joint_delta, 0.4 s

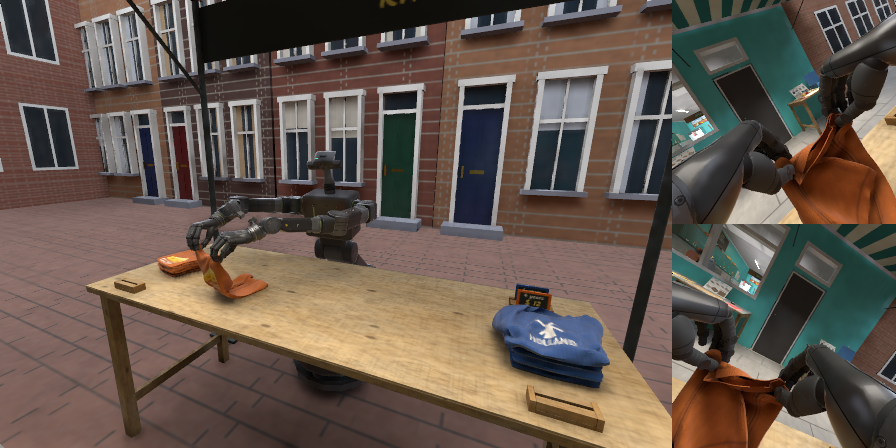R joints 106 36 -93 74 39 -38 70, 781 -199 198, 56 15 -82, 83 -7 55, 0, tips 16 43 122, 21 57 125, 4 56 125, -12 52 122, -28 54 109. L joints 98 -1 -79 36 68 -24 23, 801 -86 182, 44 -38 -81, -77 30 -56, 3, tips 16 -40 123, 21 -57 125, 4 -58 125, -12 -59 121, -28 -54 109. Torso joints 184. Base. Camera 1568 746 545, -88 -41 -22, -42 91 0

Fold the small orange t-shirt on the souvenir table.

R490493512481450522517500t500504499i500494498m500499500r500501500l500501500 L495492504481491537490497t500494498i500505498m500503499r500500500l500500500 B500500500
